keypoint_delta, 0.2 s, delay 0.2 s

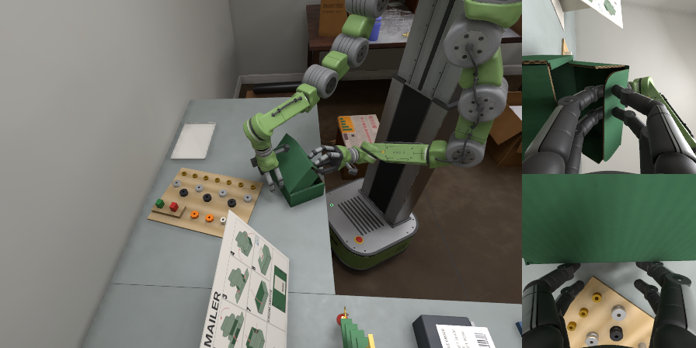R -25 796 711, 11 99 4, 37 0 -93, 80, tips 19 -48 147, 18 47 147, -18 47 147, -18 -48 147. L 126 722 711, -91 -21 -36, 20 -98 8, 0, tips 19 10 145, 18 -6 146, -18 -6 146, -18 12 144. Base. Camera 852, -6 73 68, 100 8 0

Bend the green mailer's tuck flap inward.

R501500500510500478492500524t500514500i500487500m500488500r500512500 L522480509494526498498518500t500490496i500521486m500522486r500484495 B500500500
